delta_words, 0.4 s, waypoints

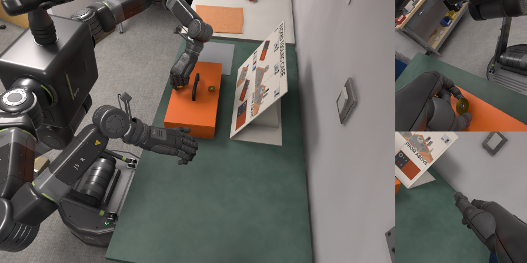R -62 670 474, 17 99 2, 98 -17 9, 0, tips 64 96 79, 23 77 104, 5 80 110, -13 75 105, -31 66 89. L -66 773 891, 0 100 0, 64 0 77, 11, tips 15 -30 124, 15 -68 125, 6 -45 63, -11 -42 56, -22 -42 51. Base. Camera 862, 0 77 64, 100 0 0

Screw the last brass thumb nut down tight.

R right 0t499500500i500500500m500500500r500500500l500500500 L down 1 near 2 cw 55 close 11t500489497i502515496m500500500r500500500l501501500 B500500500
